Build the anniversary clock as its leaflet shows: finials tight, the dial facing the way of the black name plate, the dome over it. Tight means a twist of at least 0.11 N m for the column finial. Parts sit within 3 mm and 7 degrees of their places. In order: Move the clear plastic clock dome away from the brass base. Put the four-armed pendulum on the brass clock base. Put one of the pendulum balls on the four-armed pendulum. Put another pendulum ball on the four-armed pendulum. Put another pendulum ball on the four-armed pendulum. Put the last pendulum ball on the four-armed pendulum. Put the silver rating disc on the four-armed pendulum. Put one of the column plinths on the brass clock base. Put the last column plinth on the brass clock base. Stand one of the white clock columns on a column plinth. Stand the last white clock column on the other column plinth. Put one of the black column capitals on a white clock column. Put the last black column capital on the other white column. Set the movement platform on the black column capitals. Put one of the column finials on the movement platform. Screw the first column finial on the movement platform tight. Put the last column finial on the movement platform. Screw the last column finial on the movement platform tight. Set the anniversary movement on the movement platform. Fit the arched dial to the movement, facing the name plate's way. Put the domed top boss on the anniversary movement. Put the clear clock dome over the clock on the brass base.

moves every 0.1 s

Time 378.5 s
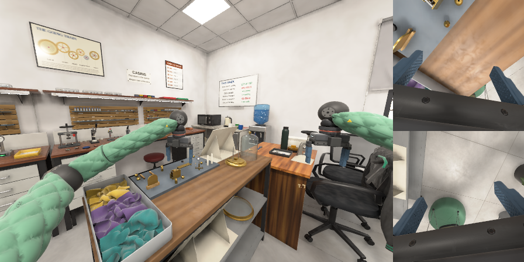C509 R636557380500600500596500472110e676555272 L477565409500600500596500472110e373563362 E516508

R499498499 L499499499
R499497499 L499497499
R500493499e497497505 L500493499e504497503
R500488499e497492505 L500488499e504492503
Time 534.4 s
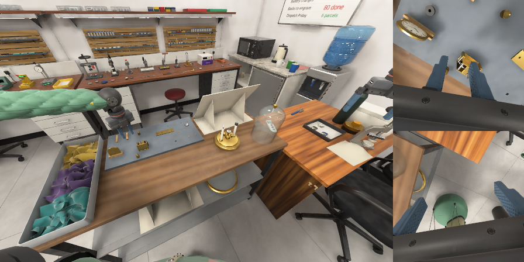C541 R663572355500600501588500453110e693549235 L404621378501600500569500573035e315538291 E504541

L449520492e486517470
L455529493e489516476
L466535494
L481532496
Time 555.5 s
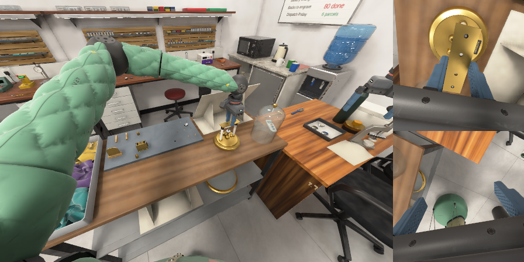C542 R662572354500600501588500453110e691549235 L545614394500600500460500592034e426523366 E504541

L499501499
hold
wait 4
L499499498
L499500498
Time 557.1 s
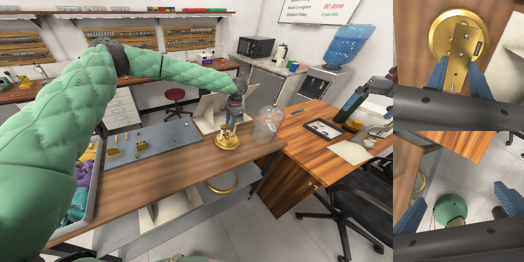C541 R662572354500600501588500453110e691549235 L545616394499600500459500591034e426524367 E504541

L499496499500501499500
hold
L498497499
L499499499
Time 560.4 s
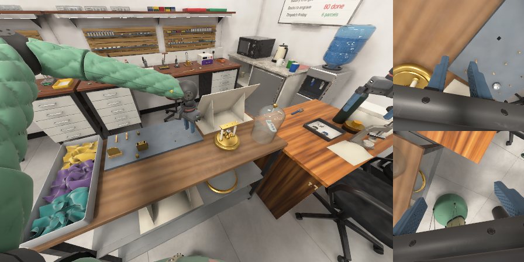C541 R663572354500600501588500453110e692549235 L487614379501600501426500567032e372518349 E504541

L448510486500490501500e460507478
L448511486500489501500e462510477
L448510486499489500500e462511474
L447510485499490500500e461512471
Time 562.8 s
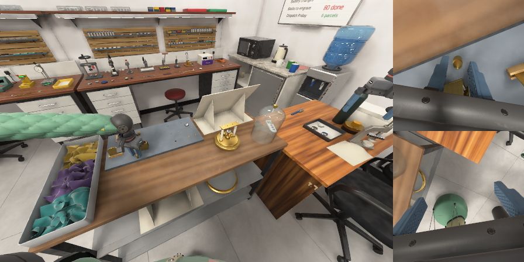C541 R663572355500600501588500453110e693549235 L418643361500600500403500523032e317546297 E504541

L499511499
hold
hold
L500499499
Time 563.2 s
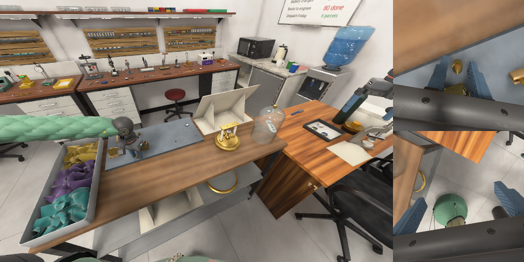C541 R663573355500600501588500453110e693549235 L418645361500600500403500523032e317548298 E504541

L499500499500500500477
hold
L499499499
hold
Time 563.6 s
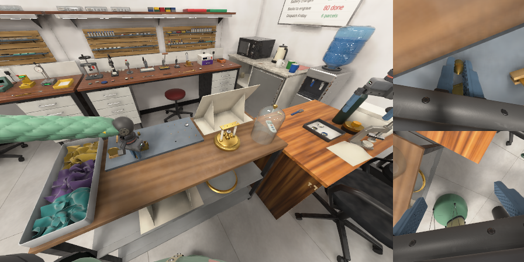C541 R663573355500600501588500453110e693549235 L418646361500600500403500523015e317548298 E504541

hold
hold
L499496499500500500493
L499491499
L499482499
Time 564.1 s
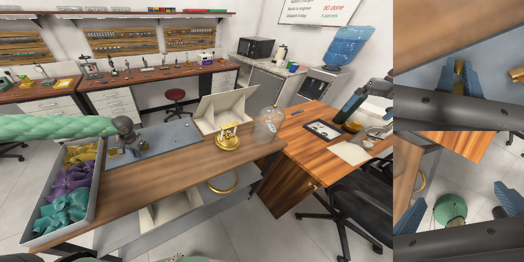C541 R663573355500600501588500453110e693549235 L418643361500600500403500523015e317547297 E504541

L499473499
L499468499
L499471499
L499480500
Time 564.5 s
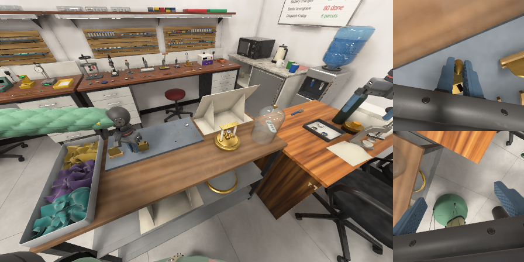C541 R663573355500600501588500453110e693549235 L418632361500600500403500523015e315545295 E504541

L499490500
hold
hold
hold
hold
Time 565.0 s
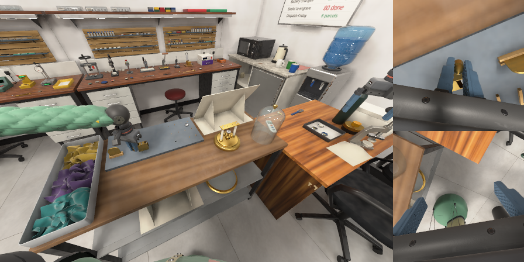C541 R663573355500600501588500453110e693549235 L418630361500600500403500523015e315545294 E504541

hold
hold
L499500499
hold
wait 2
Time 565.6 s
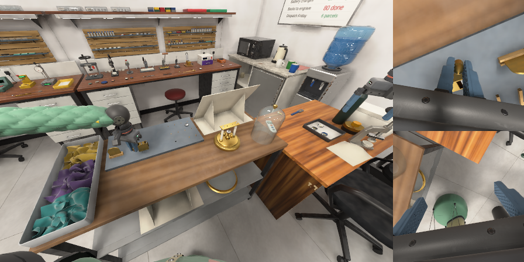C541 R663573355500600501588500453110e693549235 L418631361500600500403500523015e315545294 E504541

L508493501500499500500e508493514
L520487504500497500500e513489524
L535484509500495500500e521486538
L546486512500494500500e530485549
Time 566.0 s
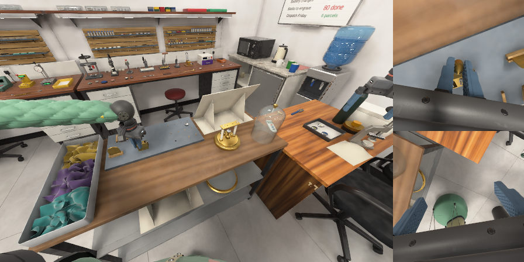C541 R663572355500600501588500453110e693549236 L424627363500600500402500520015e320540302 E504541

L552489513500493500500e536485554
L554490513500493499500e541487554
L553490512500493499500e541488550
L551490512501493499500e544489547
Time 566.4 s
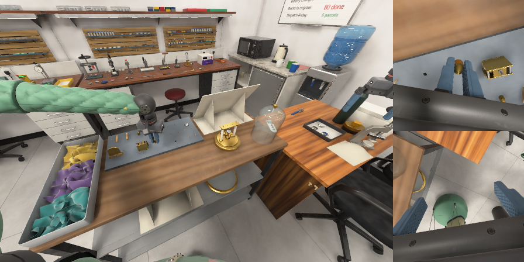C541 R663573355500600501588500453110e693549235 L448622369500600500400500509015e335534322 E504541

L552490513501493500500
L552489513500493500500
L553490513500493499500e550492541
L552490513500493499500
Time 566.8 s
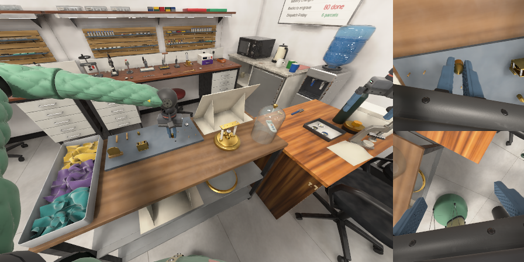C541 R663572355500600501588500453110e692549235 L470619374499600499400499499015e353530339 E504541

L553489513501493499500
L551490513501493500500
L552490513500493500500e554496531
L553490513500493499500e555495528
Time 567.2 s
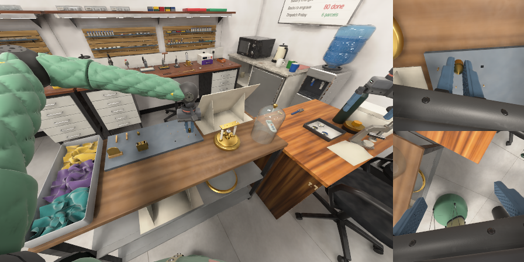C541 R663572354500600501588500453110e692549235 L492615380499600500401499489015e373527352 E504541

L553490513501493499500
L551490513501493499500
L551489513500493500500
L551490513500493500500
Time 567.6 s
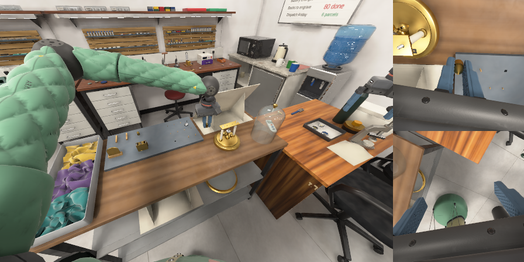C541 R662572354500600501588500453110e692549235 L515611386500600500402500478015e394525360 E504541

L551490512501493500500e556501516
L553489513501493499500e557498513
L552489513501493499500
L552490513500493499500
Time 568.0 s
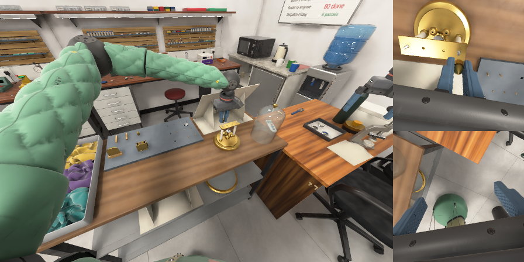C541 R662572354500600501588500453110e692549235 L537607391500600500405500468015e416523365 E504541

L550493513500493500500
L547497512501493500500
L531504507
L515509503501498499500
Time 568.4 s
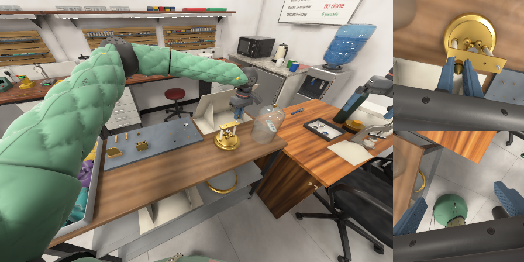C542 R662572354500600501588500453110e691549235 L556607396499600500408499460015e434525367 E504541

L502507500
L498502499
hold
hold
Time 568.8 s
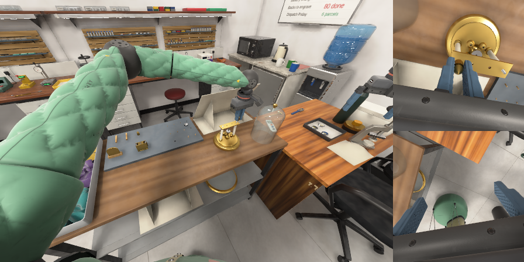C542 R662572354500600501588500453110e692549235 L557609396500600500409500460015e436526367 E504541

hold
hold
hold
hold
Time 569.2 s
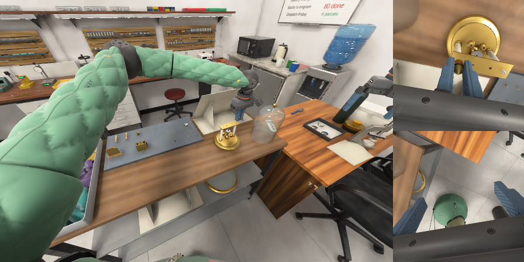C541 R662572354500600501588500453110e691549235 L557609396500600500408500460015e435526367 E504541

hold
hold
hold
L499497499
hold
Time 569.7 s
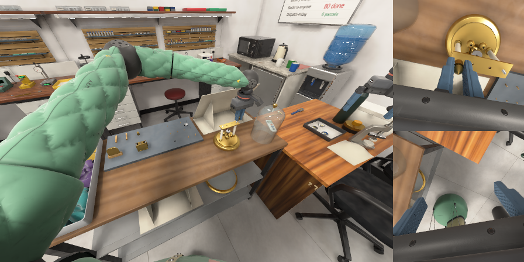C541 R662572354500600501588500453110e691549235 L557609396500600500408500460015e435526367 E504541

hold
hold
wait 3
L497500502
L496502504
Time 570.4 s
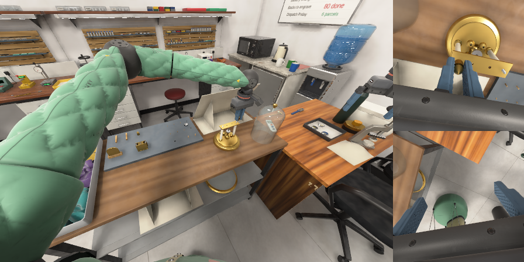C541 R662572354500600501588500453110e691549235 L557609397500600500408500460015e435526367 E504541

L497503504
L498503501
L498503500
L498503499
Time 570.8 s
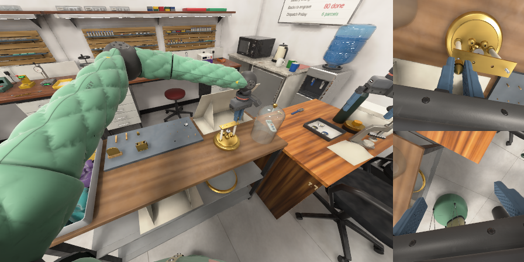C542 R662572354500600501588500453110e691549235 L556611398500600500408500460015e435527367 E504541

L499503499
L499504499
L499505499
L499505499
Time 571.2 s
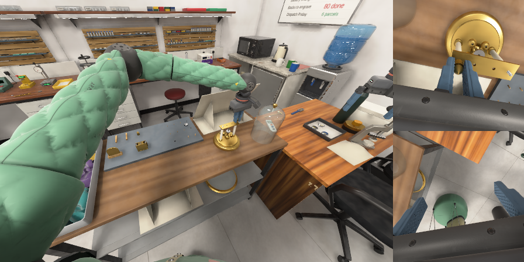C541 R662572354500600501588500453110e691549235 L556613398500600500408500460015e435529368 E504541

L499503499
hold
hold
L499499499500514500500
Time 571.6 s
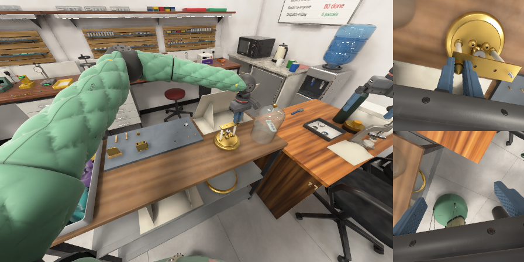C541 R662572354500600501588500453110e691549235 L556614398500600500408500460015e436529368 E504541

L499499499500530500500
L499499499500544500500
L499499499500553500500
L499499499500555500500e506513502
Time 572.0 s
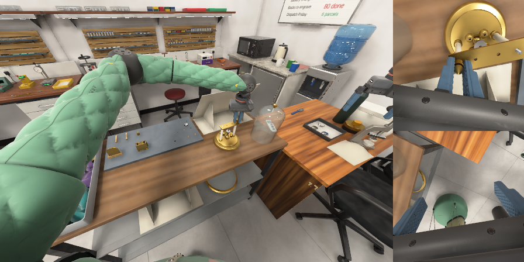C541 R662572354500600501588500453110e691549235 L556614398500600500401500516015e435533368 E504541

L499499499500557499500
L499499499500557499500
L499499499500556500500
L499499499500557500500
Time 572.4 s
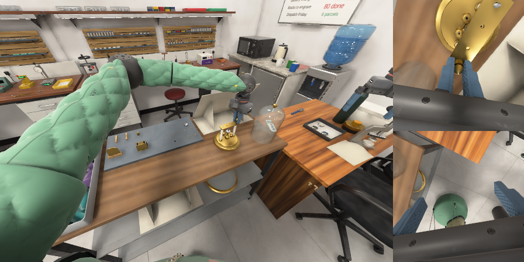C541 R662572354500600501588500453110e691549235 L556614398500600500443500582014e434536369 E504541

L500499499500558500500e506511501
L500499498500556500500
L500499498500557500500
L500499498500556500500
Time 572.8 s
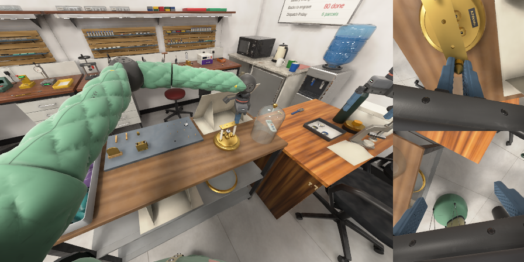C542 R662572354500600501588500453110e691549235 L556614398500600500522500597014e434539369 E504541

L500499498500556500500
L499499498500556500500e506510501
L499499498499556500500
L499499498499557500500
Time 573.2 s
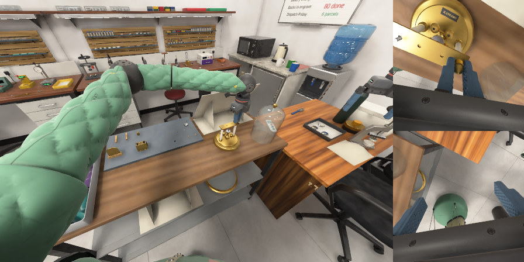C542 R662572354500600501588500453110e691549234 L556614398500600500586500552014e433541369 E504541

L499499498500557500500
L499499498500556500500
L499499498500557500500e509508501
L499499497500556500500
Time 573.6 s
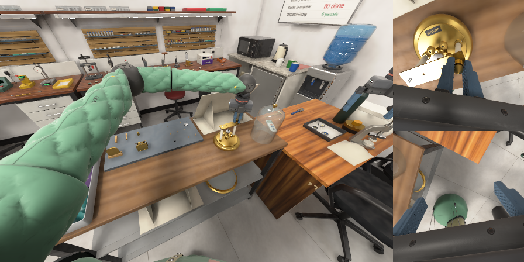C542 R662572354500600501588500453110e691549234 L556614398500600501596500473014e433544369 E504541

L499499497500555500500
L499499498500548500500
L499499498499539501514
L498499498500525501510
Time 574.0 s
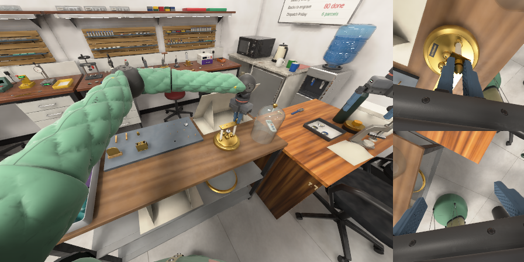C542 R662572354500600501588500453110e691549234 L556614398500600500556500417014e433545369 E504541

L499499498500513500500
L499499498500505500500
L499498499
hold
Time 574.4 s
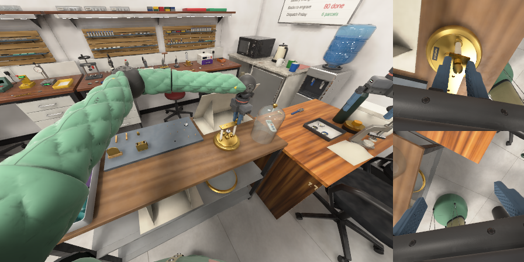C541 R662572354500600501588500453110e691549235 L556615398500600500545500411024e433546370 E504541

hold
hold
hold
L499498499500485500500
L499498499500469499500e507499500
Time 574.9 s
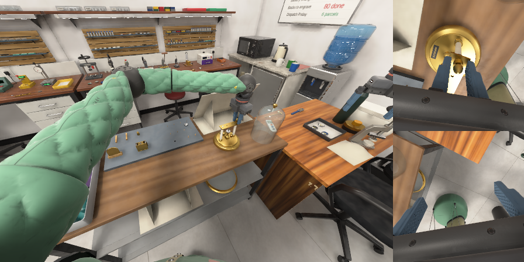C541 R662572354500600501588500453110e691549235 L556615398500600500558500418024e433545370 E504541

L499499499500455499500
L498499499500448500500
L498499499500444500500
L499498499500444500500
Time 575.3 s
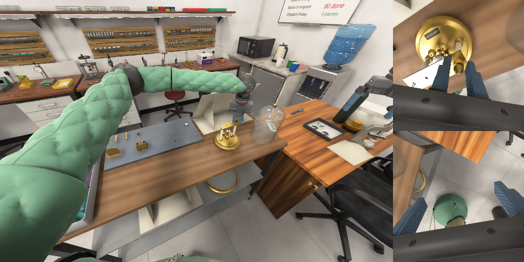C541 R662572354500600501588500453110e691549235 L556615398500600500598500479024e433543369 E504541

L499498499500444500500
L499498499500444500500
L499498499500443500500e509497500
L499498499500443500500
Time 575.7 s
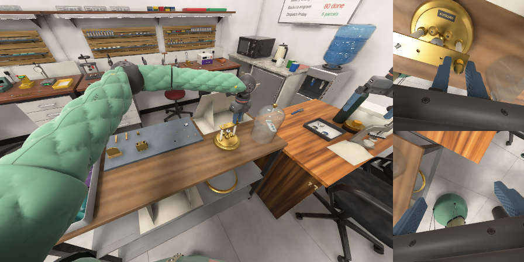C542 R662572354500600501588500453110e691549235 L556615398500600500582500558024e433542369 E504541

L499498498500444500500
L499499498500444499500
L499498499501442499500
L499498499500443500500
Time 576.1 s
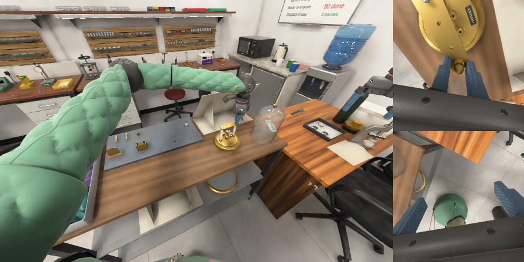C542 R662572354500600501588500453110e691549235 L556615398500600500514500599024e433540369 E504541

L499498499500444500500e511497500
L499498499500443500500
L499498499500444500500
L499499499500443500500
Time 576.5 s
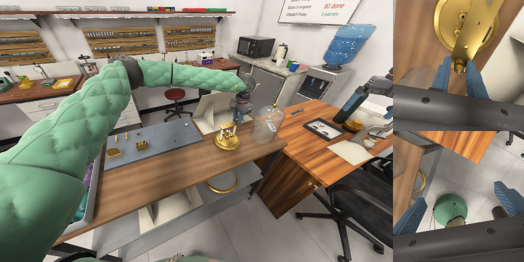C541 R662572354500600501588500453110e691549235 L556615398500600500438500578024e434537369 E504541

L498498499500443500500e511495500
L498498499500443500500
L499498499500444500500
L499499499500444500500
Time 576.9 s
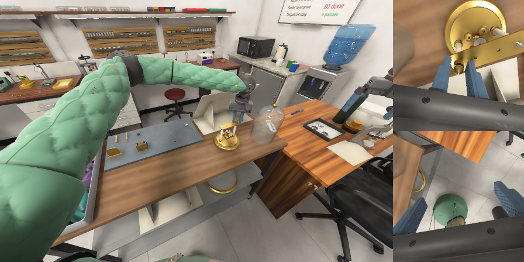C541 R662573354500600501588500453110e691549235 L556615398500600500400500508024e435533368 E504541

L499498499500443500500
L498498499500443500500e511494499
L499498499500443500500
L499498499500444500500
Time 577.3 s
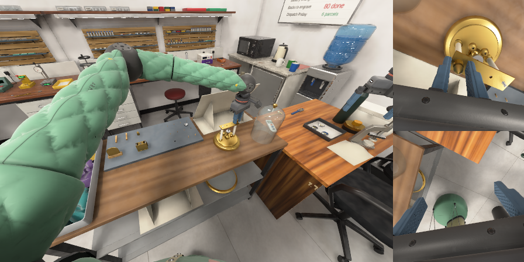C542 R662572354500600501588500453110e691549235 L556615398500600500427500432024e436528368 E504541

L499499499500452500500
L499498499500462500476
L499498499500475500500
L499498499500487500500
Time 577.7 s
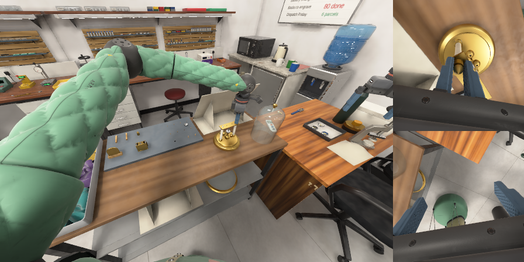C541 R662572354500600501588500453110e691549235 L556615398500600500467500406015e437525367 E504541

L499499499500495500500
hold
hold
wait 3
L498499498500515500500
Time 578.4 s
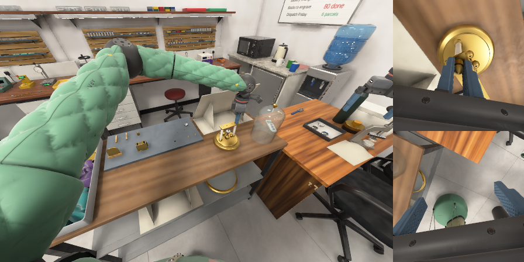C541 R662572354500600501588500453110e691549235 L556615398500600500467500405014e437525367 E504541

L498499498500531500500
L498499498500545500500
L499499499500552500500
L499498499500556500500e505513502
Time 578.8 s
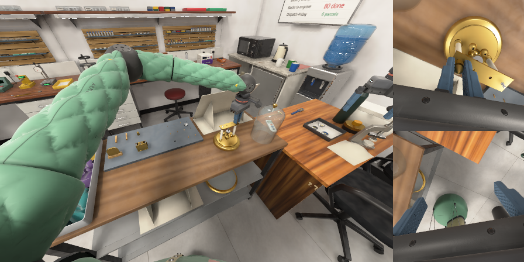C542 R662572354500600501588500453110e691549235 L556615398500600500416500445014e436529368 E504541

L499498499500556500500
L499498499500557500500
L499498499500556500500
L499498499500556500500
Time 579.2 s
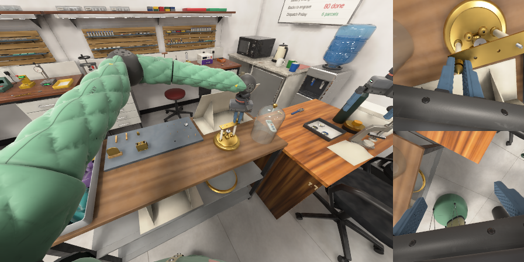C542 R662572354500600501588500453110e691549234 L556615398500600500403500525014e435533368 E504541

L499498499500556500500
L499498499500556499500
L499498499500556499500e505510501
L499498499500556500500
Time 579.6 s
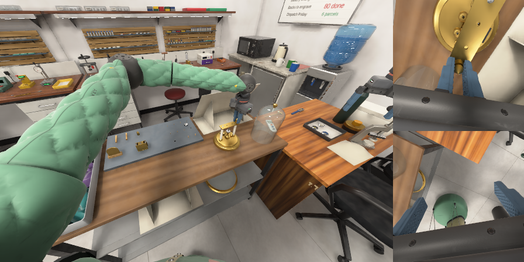C542 R662572354500600501588500453110e691549235 L556614398500600500452500588014e434536369 E504541

L499498498500556500500
L499498498500557500500
L499498498500557500500
L499498498500556500500
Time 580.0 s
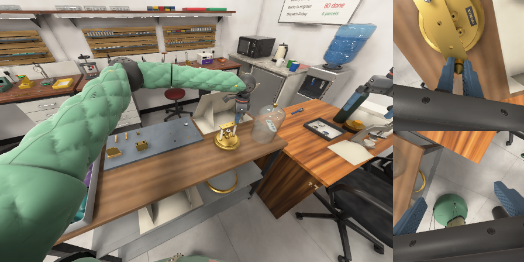C542 R662572354500600501588500453110e691549234 L556614398500600500531500595014e433539369 E504541

L499498498500557500500
L499498498500557500500e507508501
L499498498500556500500
L499498498500556500500
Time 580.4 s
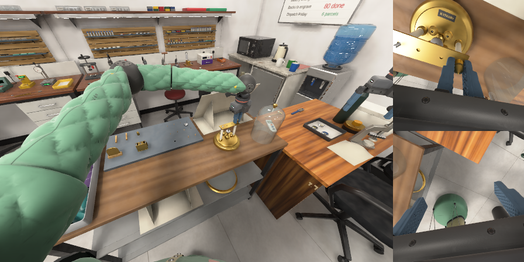C542 R662572354500600501588500453110e691549234 L556615398500600501591500542014e433541369 E504541

L499498498500556500500
L499498498500557500500
L499498498500556500500
L499498498500557500500
